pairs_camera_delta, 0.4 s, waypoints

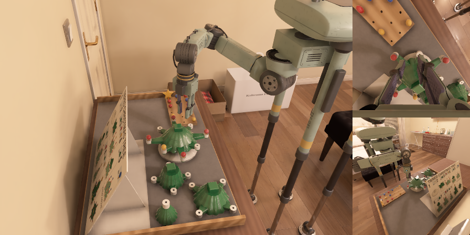R 33 -27 1076, -1 81 59, 85 32 -43, 30. Base. Camera 756, 0 -81 -59

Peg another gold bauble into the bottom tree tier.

position x=+43 y=+4 z=+105 rotation rx=+0.2 ry=-7.9 rz=-6.3 | base forward=+0 left=+0 turn_left=+0.0
